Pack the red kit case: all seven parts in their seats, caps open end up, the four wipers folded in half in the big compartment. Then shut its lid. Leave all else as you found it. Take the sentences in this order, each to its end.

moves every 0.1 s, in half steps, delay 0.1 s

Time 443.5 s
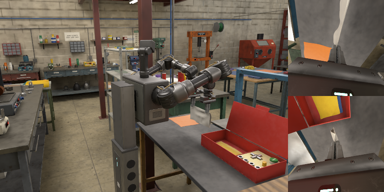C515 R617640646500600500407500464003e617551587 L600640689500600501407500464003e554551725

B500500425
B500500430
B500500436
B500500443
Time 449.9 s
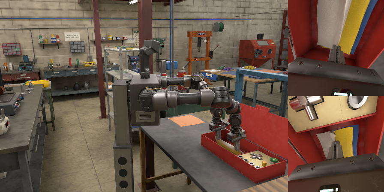C515 R647682580514599505408515465003e600581539 L630682623514599505408515465003e600583668

R474522490 L475522493500500504500
R477518492498500504500e500502491 L479518493500500504500
R483514494e500498496 L485512495
R490508498 L488508497499500502500
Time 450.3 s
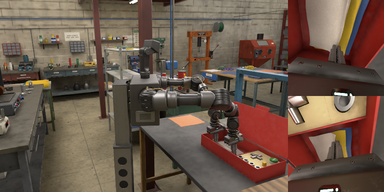C515 R641687578511599504407512465003e600583537 L625687621511599505407512465003e600587667

L494504499
hold
R500500500
hold
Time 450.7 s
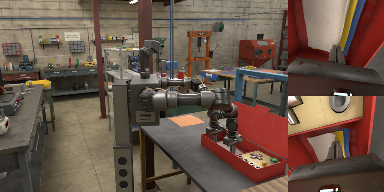C515 R640688578511599504407511465003e600583537 L624688620510599504407511464003e600588667

R500500500500500500522 L500500500500500500521
hold
hold
hold
hold
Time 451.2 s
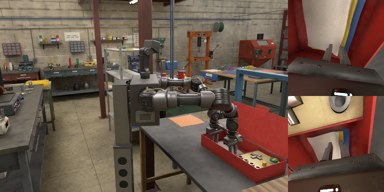C515 R640688578511599504407511465025e600583537 L624688620510599504407511465024e600588667

hold
R500486500 L500486500
R498470499501500503500 L498470499499500502500
R496452498500500504500 L498452499498500504500
R494442499498500505500 L494442499498500505500
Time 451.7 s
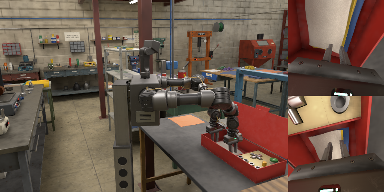C515 R640684578509599504407510465025e599581536 L624684620509599504407510464024e600586667

R493436501497500507500 L492436499497500507500
R490438502497500507500 L488438501497500507500e498452514
R488444501496500509500 L487446500497500507500
R487454500497500507500 L487454500499500508500
